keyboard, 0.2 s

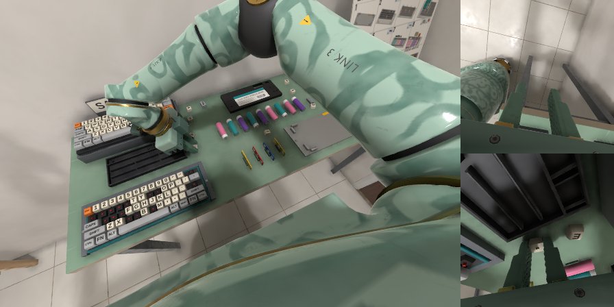R -113 423 268, 44 90 7, -16 0 99, 17. L -504 319 -44, 0 100 0, -41 0 91, 30. Base. Head -24 60. Camera 440, 0 87 50, 100 0 0

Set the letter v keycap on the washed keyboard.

R> d2 r18 s2 x5
